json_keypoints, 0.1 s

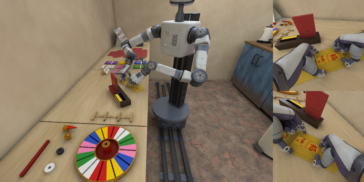R 537 -123 3, 0 27 -96, 100 -8 -2, 18, tips 17 24 105, 17 70 107, 6 43 73, -10 40 65, -21 40 58. L 549 -33 18, -2 -50 -86, -100 8 -2, 52, tips 16 -1 125, 16 -92 126, 6 -44 71, -10 -41 64, -21 -40 57. Base. Camera 1094 689 525, -53 -65 -54, -76 65 -4
{"right": {"points": [536.7, -155.4, 118.3, 517.9, -121.0, 3.3, 555.7, -124.1, 2.4], "thumb": [17.2, 23.6, 105.5], "index": [17.0, 69.6, 107.0], "middle": [6.3, 43.4, 72.6], "ring": [-9.7, 40.0, 64.5], "little": [-21.0, 39.7, 57.8]}, "left": {"points": [551.3, 26.9, 122.2, 513.0, -30.4, 17.6, 584.3, -36.4, 19.3], "thumb": [15.7, -1.3, 124.7], "index": [15.6, -91.8, 125.9], "middle": [6.2, -43.8, 71.5], "ring": [-9.7, -40.6, 63.7], "little": [-20.9, -39.7, 57.5]}, "base": [0.0, 0.0, 0.000]}

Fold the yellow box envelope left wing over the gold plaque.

{"right": {"points": [537.9, -155.7, 116.7, 517.9, -121.2, 1.7, 557.7, -124.4, 0.8], "thumb": [16.9, 23.3, 106.0], "index": [17.3, 70.6, 107.6], "middle": [6.3, 43.6, 72.3], "ring": [-9.8, 39.9, 64.5], "little": [-20.6, 39.7, 57.9]}, "left": {"points": [548.7, 26.4, 121.5, 520.4, -30.9, 16.3, 575.5, -35.5, 18.5], "thumb": [15.7, -9.7, 124.8], "index": [15.6, -82.8, 125.9], "middle": [6.2, -43.8, 70.5], "ring": [-9.7, -40.6, 62.7], "little": [-20.6, -39.7, 57.3]}}
